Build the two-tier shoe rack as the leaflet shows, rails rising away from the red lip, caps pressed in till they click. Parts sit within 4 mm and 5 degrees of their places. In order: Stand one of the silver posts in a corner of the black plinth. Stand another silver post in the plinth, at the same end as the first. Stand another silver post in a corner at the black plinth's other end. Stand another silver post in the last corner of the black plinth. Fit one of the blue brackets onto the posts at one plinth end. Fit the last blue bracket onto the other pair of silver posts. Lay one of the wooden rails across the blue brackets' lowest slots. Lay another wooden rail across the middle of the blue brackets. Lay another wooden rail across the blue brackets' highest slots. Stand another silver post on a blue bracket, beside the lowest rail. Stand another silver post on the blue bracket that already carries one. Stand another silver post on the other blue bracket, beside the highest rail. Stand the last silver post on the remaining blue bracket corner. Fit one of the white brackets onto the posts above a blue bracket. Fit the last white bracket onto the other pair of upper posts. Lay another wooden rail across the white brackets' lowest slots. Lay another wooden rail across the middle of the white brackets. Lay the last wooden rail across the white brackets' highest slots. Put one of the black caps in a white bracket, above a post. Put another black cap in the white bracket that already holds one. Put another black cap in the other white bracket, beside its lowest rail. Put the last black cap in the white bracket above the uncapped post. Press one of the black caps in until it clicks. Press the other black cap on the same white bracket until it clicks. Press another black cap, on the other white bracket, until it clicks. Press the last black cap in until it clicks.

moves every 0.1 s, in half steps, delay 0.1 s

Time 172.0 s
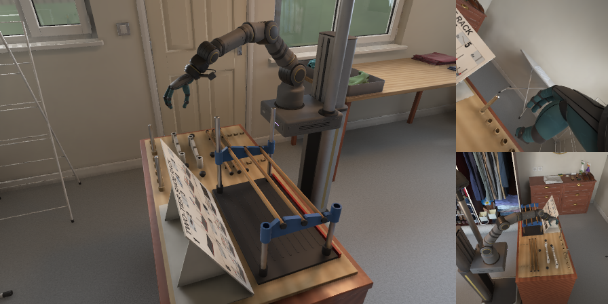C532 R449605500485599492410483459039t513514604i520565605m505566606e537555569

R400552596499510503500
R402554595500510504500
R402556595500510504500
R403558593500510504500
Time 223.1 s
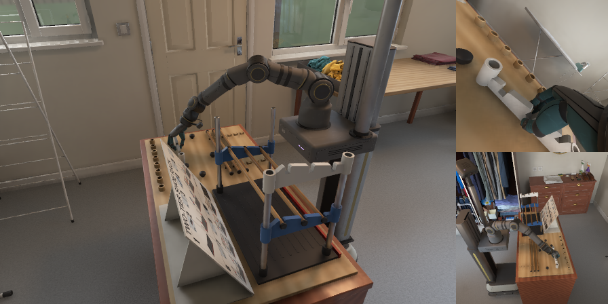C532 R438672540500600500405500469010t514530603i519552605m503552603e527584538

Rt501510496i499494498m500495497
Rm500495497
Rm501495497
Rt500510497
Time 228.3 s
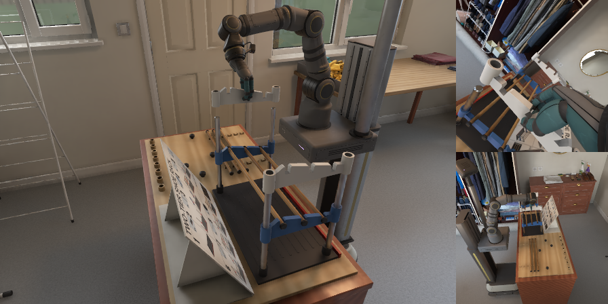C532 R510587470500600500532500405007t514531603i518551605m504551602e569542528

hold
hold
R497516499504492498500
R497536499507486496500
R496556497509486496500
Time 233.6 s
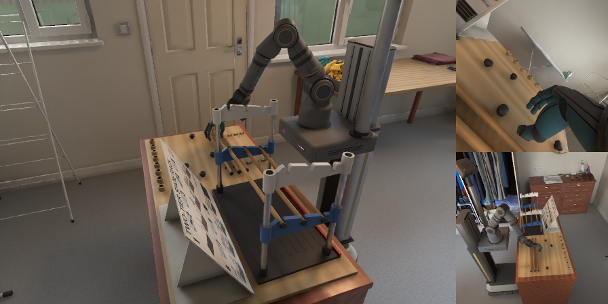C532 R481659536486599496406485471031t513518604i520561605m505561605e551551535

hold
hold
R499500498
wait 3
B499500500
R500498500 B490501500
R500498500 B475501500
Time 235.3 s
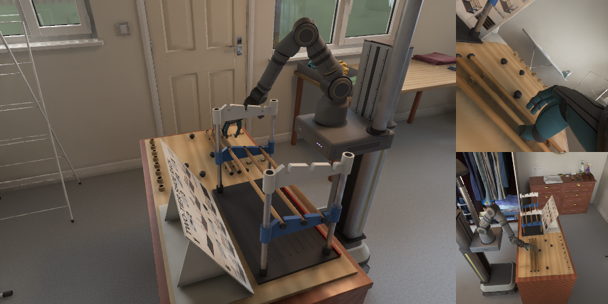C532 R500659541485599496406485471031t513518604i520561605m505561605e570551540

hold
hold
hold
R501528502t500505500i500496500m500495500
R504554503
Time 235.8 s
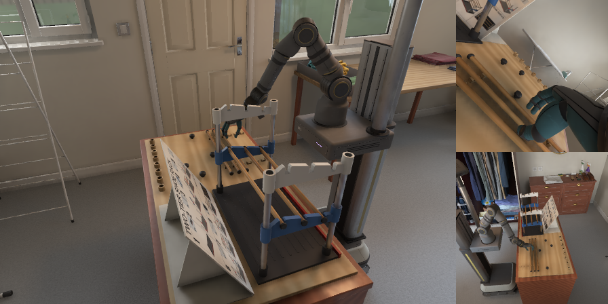C532 R500659541485599496406484471031t513518604i520561605m505561605e570551539

R504574503
R503572501t500499500i500501500m501500500
R503560501t500504499i500499500m500498499
R501544502t500501500m500499500
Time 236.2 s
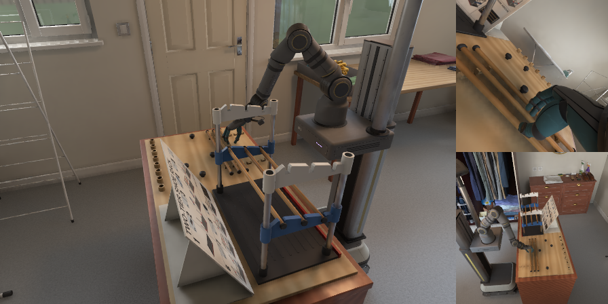C532 R500668541485599495406484471023t513522604i520558605m505556605e563556538

R501528502i500500501
Rt500504499i500498500m500498500
R500504500t500500501i500499500m500500501
Rt500501500m500499500
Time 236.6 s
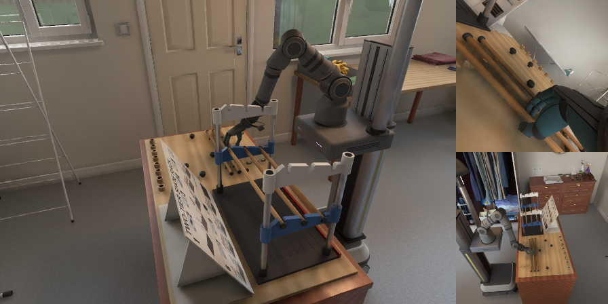C532 R501674541485599496406484471020t513524604i520557605m505555605e559561537

Rt500498500i500499500m500501500
Rt500499500
Rt500505500i499497500m499495498
Rt501510498i499494498
Rt501510497i499494498m499494497
Rt501511497i499494498m499494497
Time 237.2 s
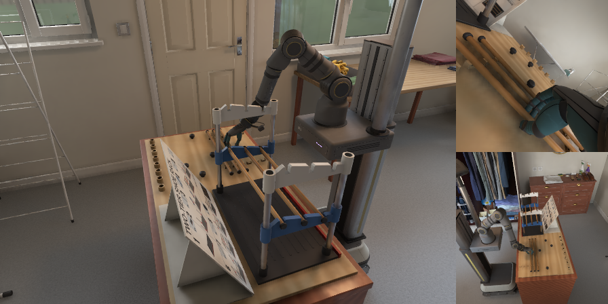C532 R501674541485599496406484471012t513528604i519553605m505551604e559561537

Rt501511496i499494498
Rm499494497
Rt501511496i500494498
hold
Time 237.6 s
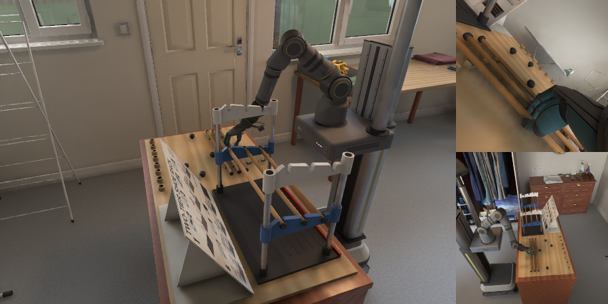C532 R501674541485599496406484471007t513530603i518550604m503550603e559561537

hold
hold
hold
R498496501
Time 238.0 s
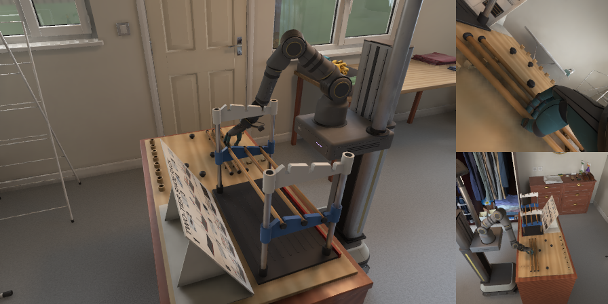C532 R501674541485599496406484471007t513530603i519550604m503550603e559561537

R498492501
R498484501
R500476500
R500466500
R500454500
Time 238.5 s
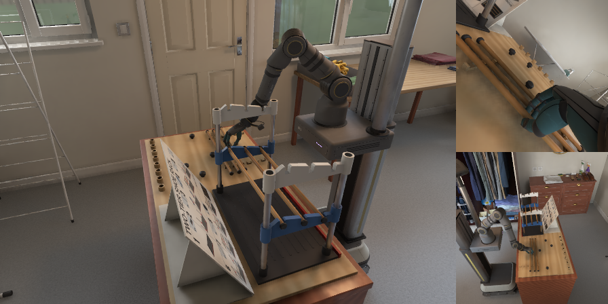C532 R500672541485599495406484471007t513530603i519550604m503550602e560559537

R500422500
R500388500
R500362500
R500358500
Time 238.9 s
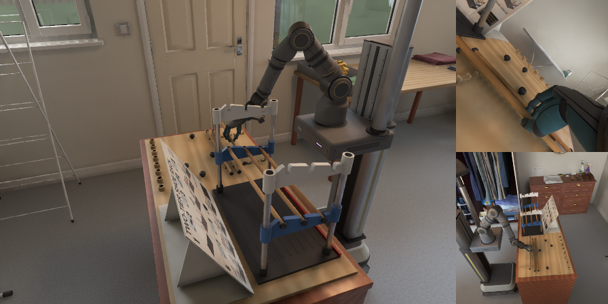C532 R501662541485599495406484471007t513530603i519550604m503550602e568552538

R499394503
hold
hold
R498494501
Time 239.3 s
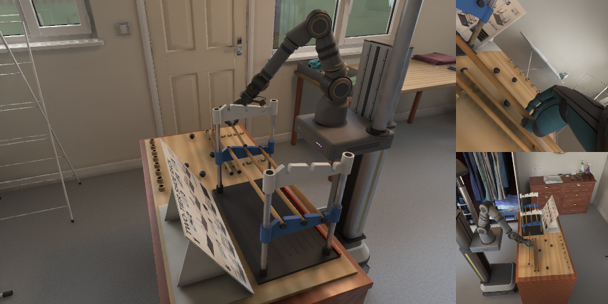C532 R501644541485599496406484471007t513530603i519550604m503549602e582543541

hold
hold
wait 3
R498502501
hold
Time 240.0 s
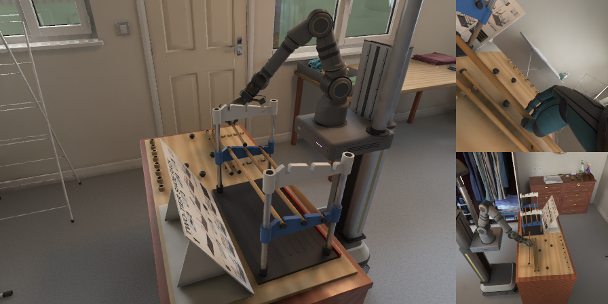C532 R501643541485599496406484471007t513530603i519550604m503549602e583543541

hold
hold
hold
R500452500
R500406500500498500500
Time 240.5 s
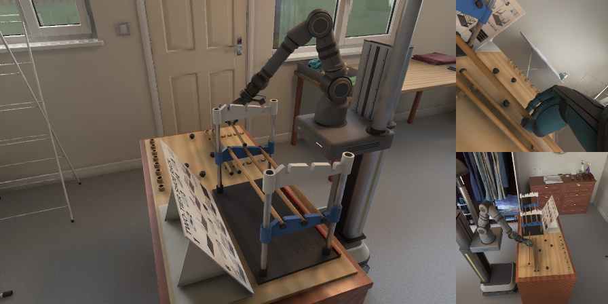C532 R500643541485599496406484471007t513530603i519550604m503549602e583543541

R501364502
R501350502
R501348502500500500500
R501348502
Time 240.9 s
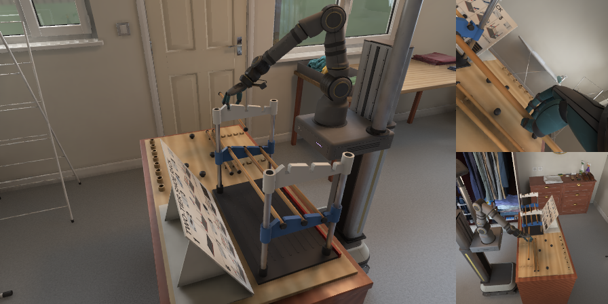C532 R500623541484599495406484470007t513530603i519550604m503549602e594540543

R501348502
R501350497
R500358473
R499370445
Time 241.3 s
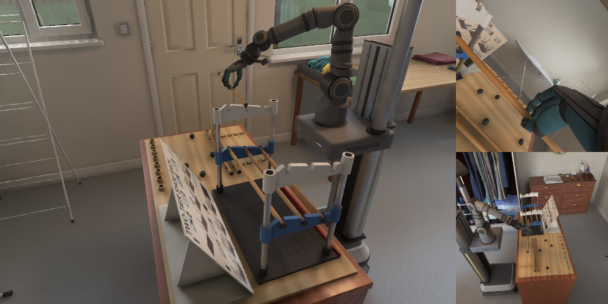C532 R501600540484599495406483469007t513530603i519550604m503549602e606538544

R502392410500500500500
R506412386
R513436369
R519452359
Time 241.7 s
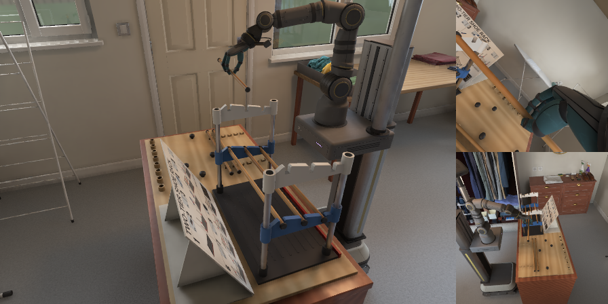C532 R501583527484599495406484469007t513530603i519550604m503549602e610538543

R524466354
R528474353
R535484353
R539490354498498501500
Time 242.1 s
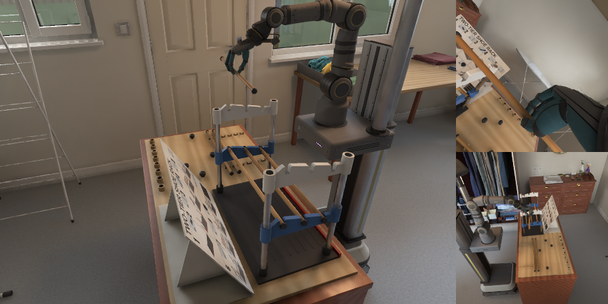C532 R505577504484599496406484469007t513530603i519550604m503549602e611538542

R545496355
R547500356
R553504358
R556508361
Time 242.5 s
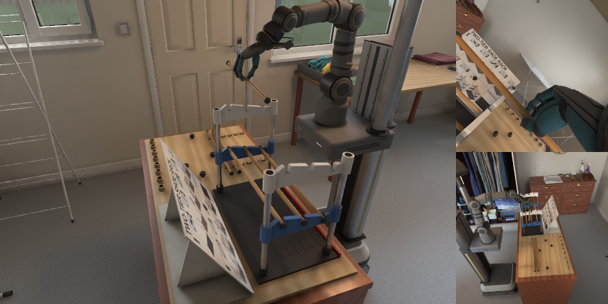C532 R512576481484599495407483469007t513530603i519550604m503549602e608538539

R562512363
R565514365
R569518368
R572522371
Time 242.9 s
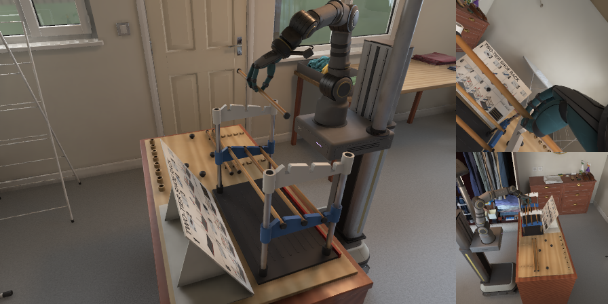C532 R522578459484599495407483469007t513530603i519550604m503549602e602539535

R576528373498498501500
R579532381
R572534397e459524444
R561532421
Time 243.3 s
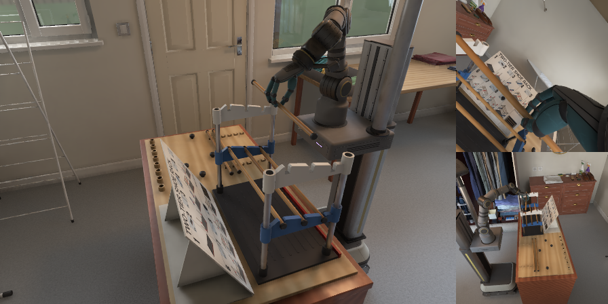C532 R534583439484599495407483468007t513530603i519550604m503549602e594541527

R541528448
R525524470
hold
R504508496
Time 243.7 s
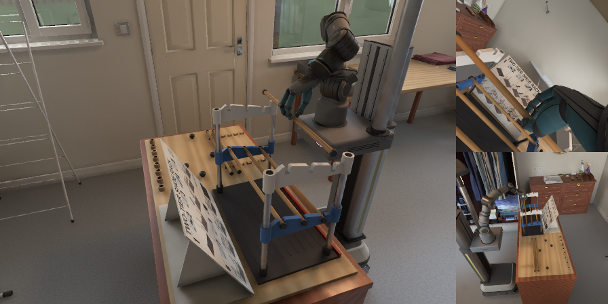C532 R541587430483598495407483468007t513530603i519550604m503549602e590544521

hold
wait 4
R497498504
R496496506
hold
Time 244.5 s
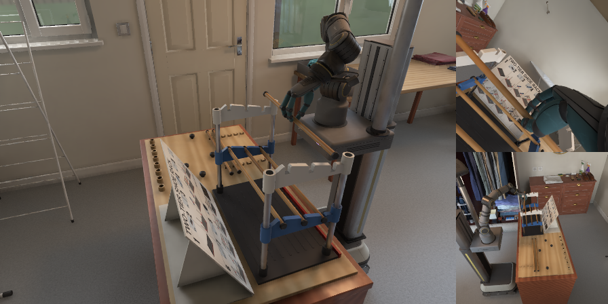C532 R541588430484598494407483468007t513530603i519550604m503549602e590545520

hold
hold
hold
R498520505500496500500
R497540508497490499500
